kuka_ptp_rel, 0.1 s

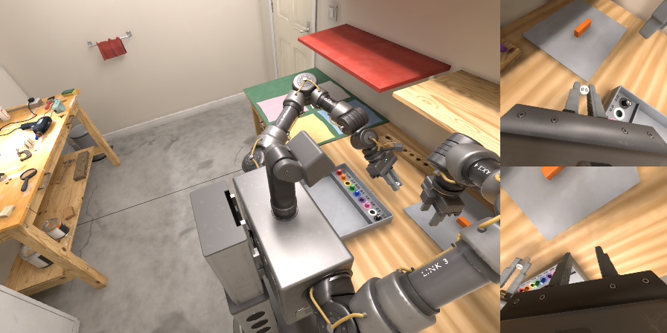R joints 137 9 -123 106 -54 39 -154, 475 -90 147, 0 0 -100, -34 -94 0, 44. L joints 112 39 -111 123 -32 -4 -71, 516 72 94, 30 -65 -70, -91 -41 -1, 14. Torso joints 552. Base. Camera -78 -355 860, 13 71 -70, 93 -33 -16

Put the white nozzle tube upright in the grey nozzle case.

L: PTP_REL {A1 0.04, A2 0.07, A3 0.25, A4 0.57, A5 0.44, A6 2.16, A7 -2.38}
L: GRIP(9.9)
